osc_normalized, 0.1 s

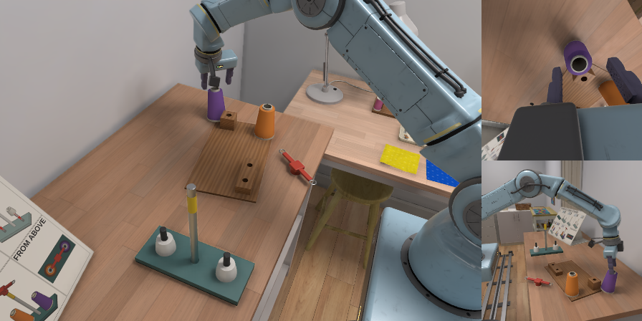R 698 -293 115, 14 -14 -98, -63 -77 2, 61. Camera 279 465 587, 28 -70 -65, -91 -41 6

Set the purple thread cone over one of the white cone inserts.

[-0.010, 0.005, -0.061, 0.000, 0.000, 0.000, -0.70]
